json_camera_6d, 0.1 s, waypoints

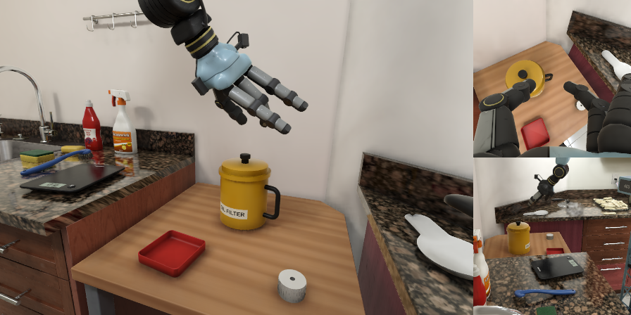R 36 -91 545, 53 64 56, 61 18 -78, 54, tips 0 -44 176, 30 124 157, 0 33 177, -30 124 157. Camera 368, 3 -97 -25
{"arm": {"position": [0.036, -0.091, 0.545], "rotation": [0.596, -0.746, 0.296, 0.607, 0.177, -0.775], "gripper": 0.054, "thumb": [0.000, -0.044, 0.176], "index": [0.030, 0.124, 0.157], "middle": [0.000, 0.033, 0.177], "ring": [-0.030, 0.124, 0.157]}}

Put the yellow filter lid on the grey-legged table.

{"arm": {"position": [0.027, -0.098, 0.637], "rotation": [0.641, -0.649, 0.409, 0.654, 0.184, -0.734], "gripper": 0.050, "thumb": [0.000, -0.037, 0.176], "index": [0.030, 0.126, 0.157], "middle": [0.000, 0.036, 0.178], "ring": [-0.030, 0.126, 0.157]}}
